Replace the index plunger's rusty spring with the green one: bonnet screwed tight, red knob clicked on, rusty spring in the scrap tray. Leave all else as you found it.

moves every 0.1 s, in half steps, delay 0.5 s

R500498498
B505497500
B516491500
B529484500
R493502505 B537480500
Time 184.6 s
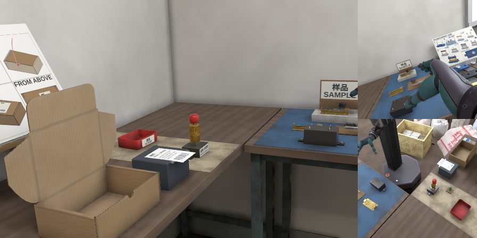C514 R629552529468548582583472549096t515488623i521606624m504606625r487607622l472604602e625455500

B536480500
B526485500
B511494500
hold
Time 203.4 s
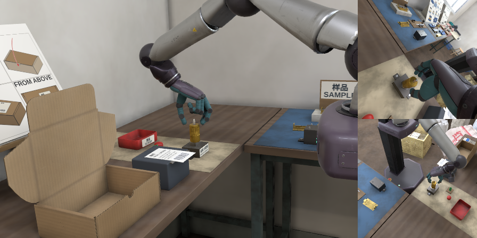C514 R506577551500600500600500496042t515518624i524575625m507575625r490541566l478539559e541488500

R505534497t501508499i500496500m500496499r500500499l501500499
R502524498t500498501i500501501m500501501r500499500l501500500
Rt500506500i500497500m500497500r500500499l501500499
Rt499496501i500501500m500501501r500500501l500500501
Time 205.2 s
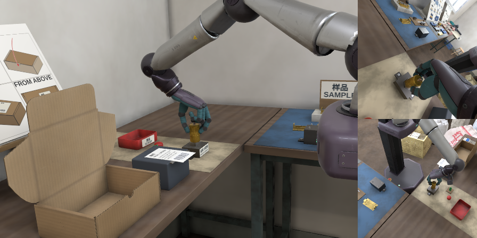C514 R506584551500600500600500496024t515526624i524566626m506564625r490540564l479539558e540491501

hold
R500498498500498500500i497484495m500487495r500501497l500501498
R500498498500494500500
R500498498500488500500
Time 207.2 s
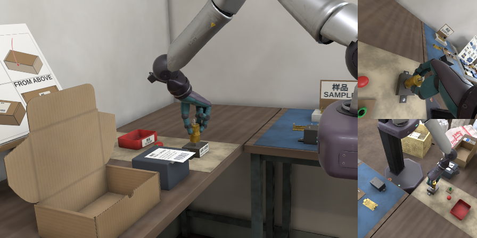C514 R507584552500600499568500573023t513527624i525565626m506564625r490543555l478542551e546473495

R500498500500454502500t503525492i497483495m500488495
R500498500500412502500t503519494i497486496m500490496
R500498500500380500500t503516496i497489497m500493497
R498498498500364500500t503509498i498493498m500496499
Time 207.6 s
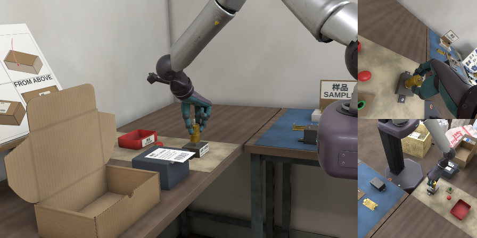C514 R507584552501600500565500576023t513527624i525565626m506564626r490543555l478542551e547473495

R498498498500360502500m500497499
R499498496500358502500t503512497m500496498
R499498496500358502500t504519495i498490497m500493497
R499498494500358502500t505526492i498487496m500490496
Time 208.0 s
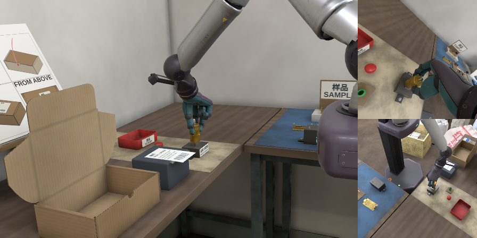C514 R507584552500600500533500595024t512525624i525564626m506564625r490543555l478542551e552467494

R499498494500358502500t505530490i497485495m500489496e532514526
R499498494498358502500t505531489
R499498494498358502500
R501498494498358502500t505530490
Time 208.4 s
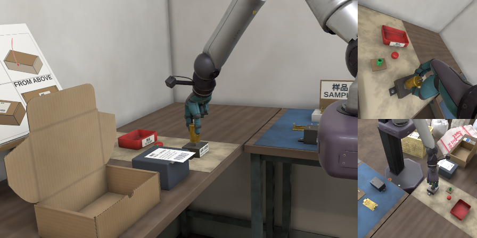C514 R506584552501600500455500590025t513524624i524564626m506563625r490543555l478542551e563462496

R501498494498358502500t505528491i498486495m500491496
R501498494498358502500t504525493i499487496m500492497
R501498494498360500500t503522493i499489496m500494497
R503498494498360500500t503520495i498490497m500495498e450608539
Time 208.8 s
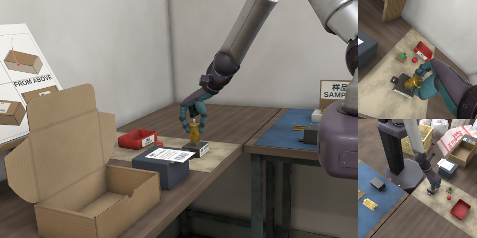C514 R506584552501600501405500530024t514524624i523564626m506562625r490543555l478542551e566465500

R503498494498360500500t502518495m500496498
R503498494498368500500t502513497i498492498m500496499
R503498494498408500500t500504499i500497499m500499499
R503498496498464500500t499499500i501500500m500501500
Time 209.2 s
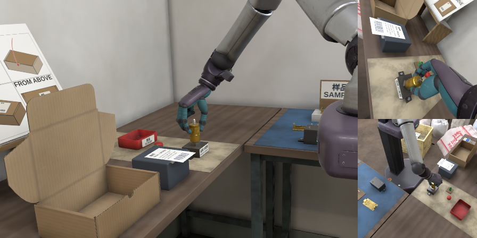C514 R506584552500600501412500452024t515524624i524564626m506563625r490543555l478542551e565478509

R503498496500534500500t499497500i501503500m500503500
R502498498500590500500t500495500i500505500m500505500
R500498498500626500500t500495500i500508499m500509500r500498504l500498504e559400481
R500496498500642500500t500499500i499505499m500507500l500499503
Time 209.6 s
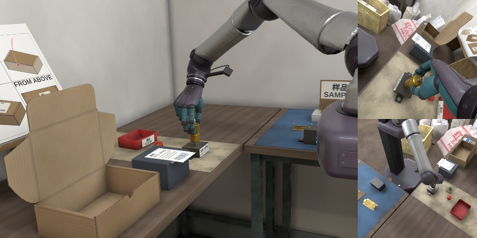C514 R506584552500600500466500406025t516524624i524565626m506564625r490543555l478542551e555494512

R500496500500650500500t500501500m500503500r500498507l501498506
R504496501500652500500r500500504
R504498501500652500500r500500503l500500503e521410445
R506498499500652500500t500501500r500500502l500500502
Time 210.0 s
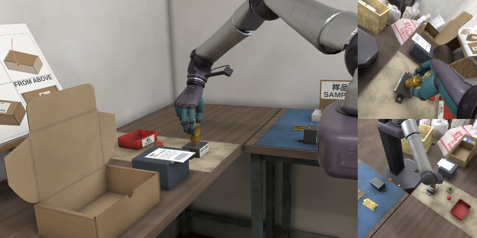C514 R506584552500600500430500428038t515519624i524572625m506571625r490542558l478541553e560487512

R506498499500650500500t501502500r500500502l500500502
R509498498500650500500r500500502
R509498496500650498500t501503500r500500502e473470460
R509498496500652498500e452486464
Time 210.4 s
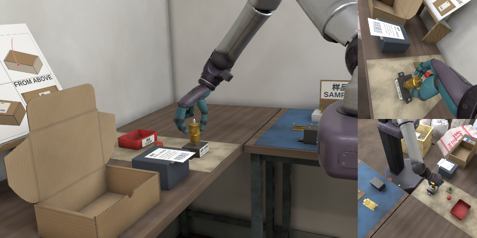C514 R505584552500600500400500493038t515520624i523573625m506572625r490541563l479539557e567471505

R507500493500652498500r500499501e437502470
R507500493500650498500t501503500
R507500493501650496500
R508500491499650496500
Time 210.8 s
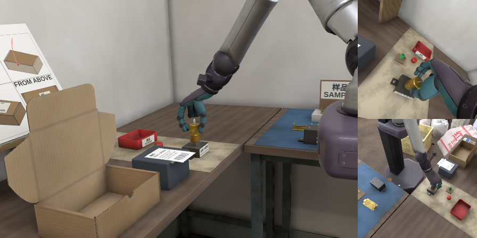C514 R505583553499600499428500569038t515520624i523573625m506572625r490541565l478539559e566462497

R504500489498650498500
R502500488498650498500t501503499
R502500490498650498500
R502500490498648498500i500495500m500495500
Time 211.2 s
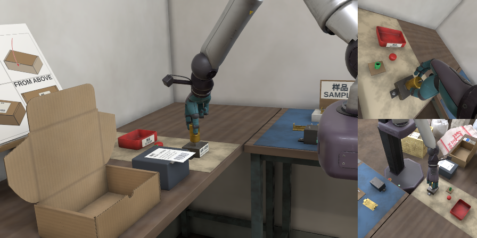C514 R506583553499600500513500599037t515520625i523573625m506572625r490540566l478539559e556464493

R502500490498634498500t500499500i500490500
R501500492498614500500m500495500
R501500492498578500500i500496500m500495500
Rt500503500i499500500m500499500
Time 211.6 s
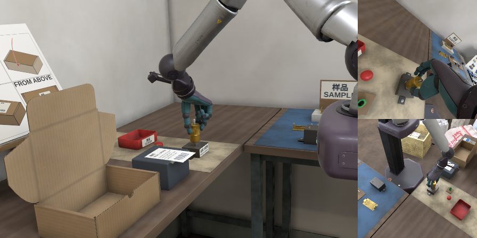C514 R506583552499600501576500565035t515522624i523573625m506572625r490540566l478539559e545475496

R499498494t501512498i499496499m500495498r500500498l500500499
Rt502522494i499490497m500491496r500500497l501500497
Rt502523493i499488496m499490495
Rt502524493i498486496m499488496r500500497
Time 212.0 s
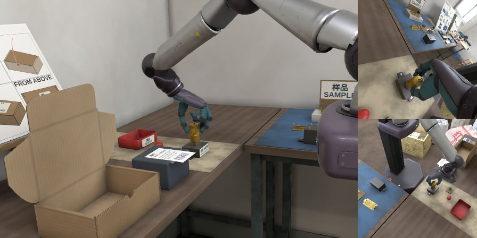C514 R507584552500600501600500504029t515522624i524565625m506567625r490540566l478539559e540489500

R502498498500476500500t501518495i498488497m499490497r500500497l501500498
R502498498500432500500t502521494i498487496l500500498e504448476
R502498498500392500500t501520494i498488496r500500497l500500498
R502498498500368500500t501519495m500492497l500500498
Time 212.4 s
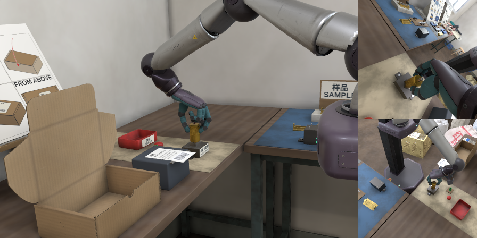C514 R506584551500600500600500497024t515526624i524566625m506565624r490540563l479539557e540491501

R500498500500358500500t501522493i498487496m500490496r500501497l500501498
R500498500500356500500t502525492i498486496m500489496l500501498
R500498498500356500500t502528490i498485495m500488495e557420476
R500496498500356500500r499501498l500501499
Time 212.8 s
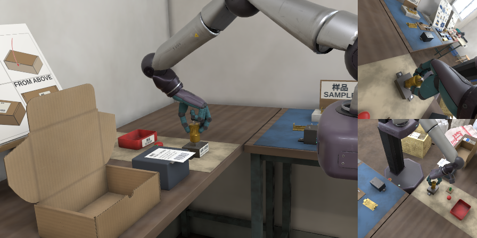C514 R507584552500600500597500525024t516526624i524565625m505564625r490540560l479539554e541484498

R498498498500354500500t503528490l500501499
R498498498500354502500r500501499
R498498498500354502500
R499498496500356502500r500502499
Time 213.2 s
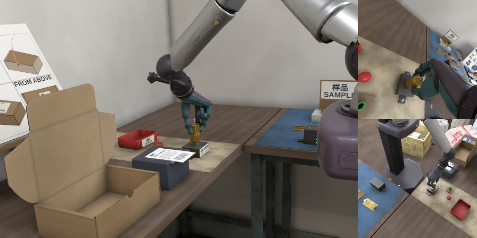C514 R507584552500600500540500592024t515525624i524565625m506564625r490541558l479541552e549470494

R499498496500356502500e553504530
R499496496498356502500e536520535
R499496496500354502500
R501496496498354502500
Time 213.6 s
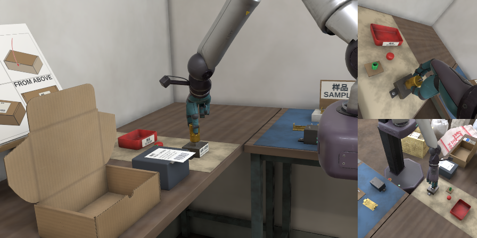C514 R506584552501600500470500595024t514525624i524564625m506564625r490542556l478541551e560462494

R501498496498356502500e500568553
R501498496498356502500
R501498496498356502500
R501498496498356502500
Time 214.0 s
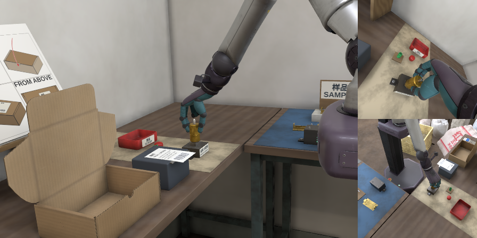C514 R506583552501600501410500543024t514525624i524564625m506564625r490543556l478541551e567464499

R501498496498356500500
R501498496498356500500t504529490
R501498496498384500500t502515496i499493498m500494498
R501498496498432500500t499500500i500499500m500499500
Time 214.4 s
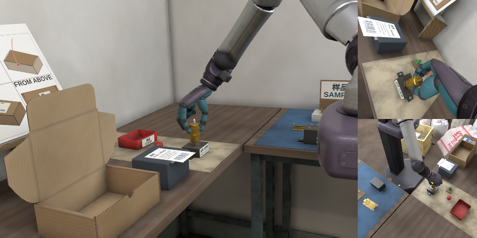C514 R506583552500600501411500454024t514525624i524564625m506564625r490543556l478541551e566475507

R500498498500498500500t500498500i500502500m500502500e492506500
R500498498500564500500t500496500i500504500m500504500e527450495
R500498500500612500500t500496500i500507500m500508500r500499502l500499501
R500498500500636500500i500506500m500507500r500496503l501497503
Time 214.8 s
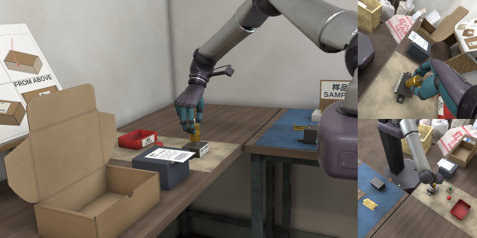C514 R506583551500600500466500406025t515525624i524565625m506564625r490543556l478541551e557493513

R500496500500646502500t501500500r500499505l501498505
R500496500500650502500t500501500r500499504e541396453
R502496500500652502500m501500500r500501505l500500503
R504496501502652500500t500501500r500499505
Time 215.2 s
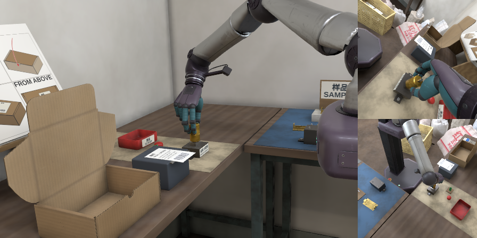C514 R506584551501600500445500416033t515521624i524569625m506568625r490543556l478541551e559489512

R506498501502652498500l500500502
R506498499500650498500r500500502
R507498497500650498500t501502500r500500501l500500502
R507498497500650498500t501501500e452476454
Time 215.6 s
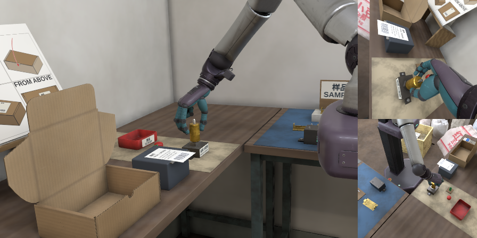C514 R505583552500600499402500483038t515520624i524572625m506573625r490541562l479539556e567472506

R507498497502650498500
R507498495500650498500
R505500493500650498500t500501500l501500501
R504500491500650498500
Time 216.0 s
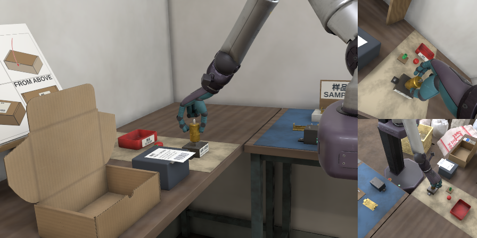C514 R506583552500600499421500561037t515521624i524572625m507572625r490540566l478539558e566462497

R504500491498650498500
R502500490498650498500
R500500490498650498500
R500500490498650498500t501502500
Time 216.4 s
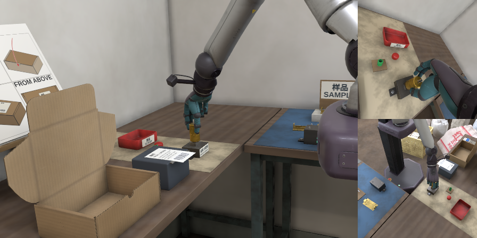C514 R506583553499600500503500600037t515520624i524572625m507572625r490540566l479539559e556462492

R498500489498642500500t501500500i499495500m500496500
R498500491498626500500
R500500492498596500500t500499500m500496500
R501498494498558500500i500496500m500496500
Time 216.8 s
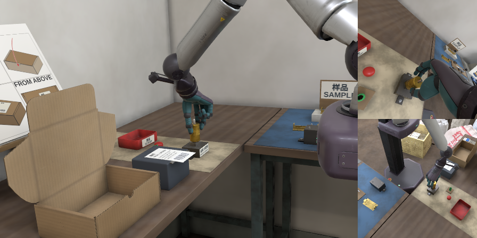C514 R507583552499600501576500565037t515521624i524572625m507572625r490540566l479539560e545473494

R501498496498528500500i500496500m500496500
Rt500501500i501500500m500498500
Rt500508499i500497499m500498499r500500499l500500499
Rt501518496i499493498m499494497r500500497l500500498
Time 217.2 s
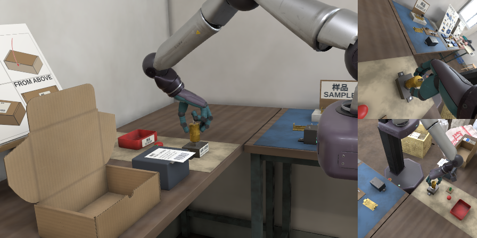C514 R506583552500600501600500509033t515521624i523568625m507569625r490540566l479539560e540487499

Rt502527492i498487496m499489495l500500497
R500498498500496500500t502526491i498486495m499488495r500500497l501500497
R502498498500464500500t503527491i498484495m500486495r500500497e497470483
R502498498500420500500r500500497l501501498
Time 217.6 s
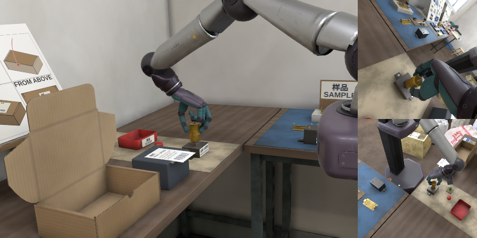C514 R507583551500600500600500496029t515522624i524567625m507566625r490540566l479539560e539490500

R502498498500382500500r500500497l500500498
R502498500500364500500m499487495r500500497l500500498
R500498500500356500500l500500498
R500498500500354500500
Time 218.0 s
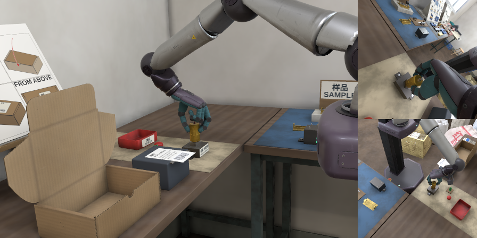C514 R506583551500600500600500506024t515526624i525565625m506565624r490540562l479539556e539490500

R498498500500354502500r500501498l500501498
R498498500500356502500e562436483
R498498498500356502500
R498498498502356502500t504528490r499501499l500501499
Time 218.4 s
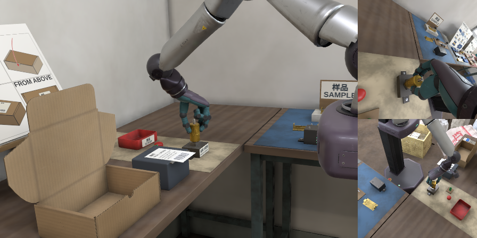C514 R507583552500600500576500565024t515526624i525565625m506564624r491540559l479539554e544475494

R499498496500356502500
R499498496500354502500
R499498496498354502500t504529490i497487496m500489495r500502499l500501500e567512545
R499498496500354502500
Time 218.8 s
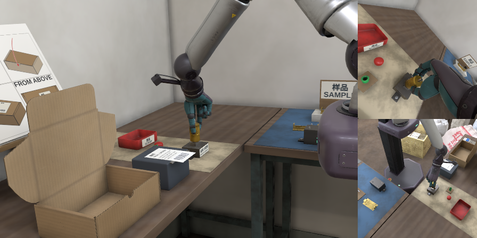C514 R507583552501600500504500600024t515525624i524564625m506563624r491541557l479540552e554463492

R499498496500354502500
R499498494500356502500e512558553
R501498494498356502500
R501498494498356502500
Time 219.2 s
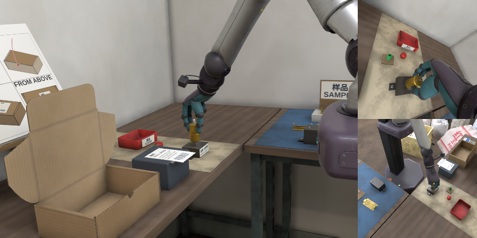C514 R506583552501600500430500571024t515525624i524564625m506563624r490542556l478541551e564461496

R501498494498356502500
R501498496498356502500
R501498496498356500500
R501498496500358500500t502525492i499488496m500491496
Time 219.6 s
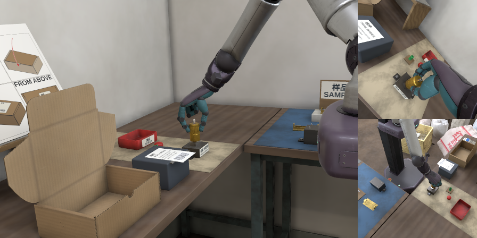C514 R506583552500600501401500487024t515525624i523564625m506563624r490543556l478542551e568469504

R501498496500396500500t501510498i499495499m500496499
R501498496498448500500t500499500i500501500m500501500
R500498498498520500500t500497500i499503500m500503500e505490497
R500500498500580500500t500496500i500504500m500505500
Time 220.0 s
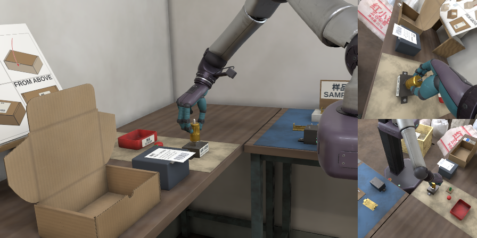C514 R506583552500600500433500425024t515525624i523565625m506563624r490543556l478542551e562485512

R500498498500622500500t500496500i500507500m500508500r500499504l501498502
R500498498500642500500i500505500l500499503
R502496500500648500500t499500500i500503500r500498507l501498505e551390459
R502496500500650500500t500501500l500499504
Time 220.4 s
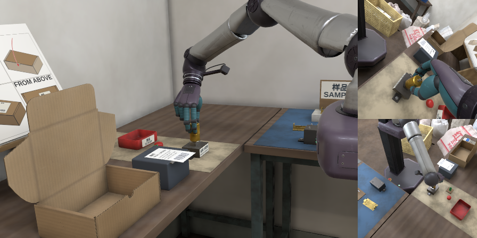C514 R506583551500600500462500407029t515522624i523567625m506566625r490543556l478542551e556495513

R504496501502652500500t500502500r500500503
R504498501502652500500r500500502l500500502
R506498499502652500500m500500501r500500502
R506498499500650500500l500500502
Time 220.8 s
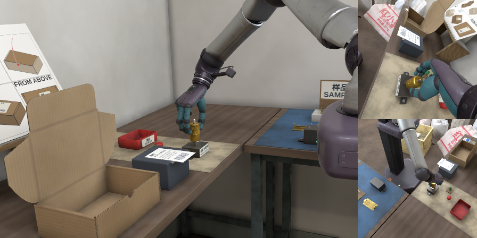C514 R506583551501600500414500449038t515519624i523572625m506573625r490542560l478540554e565479509

R509498498500650500500r500500502e448462441
R507498497502650498500r500499501e420476438
R507498497502650498500l501500501
R507498495500650498500
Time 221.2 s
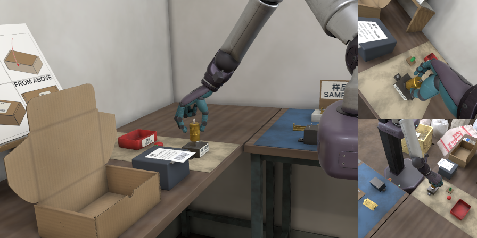C514 R505583552500600500405500530038t515520624i523572625m506573625r490541564l478540558e568465501

R507500493500650498500
R506500491498650498500
R504500489498650498500
R502500488498650498500t500502500
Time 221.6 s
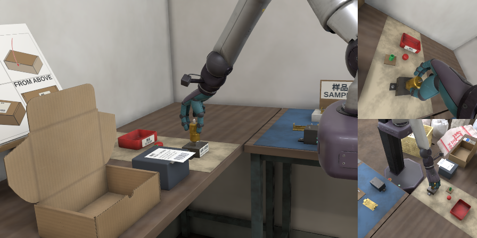C514 R506583553499600500468500595038t515520624i523572625m506573626r490540566l479539559e559461492

R502500490496650497500
R500500490496650497500t500504500i500496500m500496500e443604532
R498500489496638499500t501500500i500495500m500494500
R498500489498620500500i500495500m500494500e478598543
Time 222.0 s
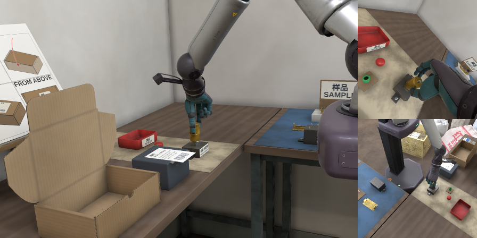C514 R507583553499600501539500592038t515520624i523572625m506573626r490540566l479540560e548466491

R500500492498584500500t500499500i500495500m500494500e495574538
R501500496498548500500t500502500i500499500m500499499e501548527
Rt500511498i499496499m500495498r500500499l500500499
Rt502522495i499491497m500491496r500500497l500500497
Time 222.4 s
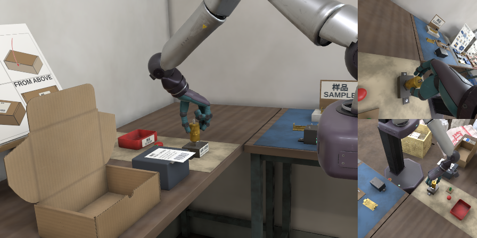C514 R507583552500600501597500525032t515522624i523569625m506569626r490540566l479540560e539481495

Rt503529490i498486495m499487494
Rt503526491r500500497
R502498498500484500500t503527490i498484495m499485494r500500497l501501498
R502498498500442500500t502527491m500486495l501501498
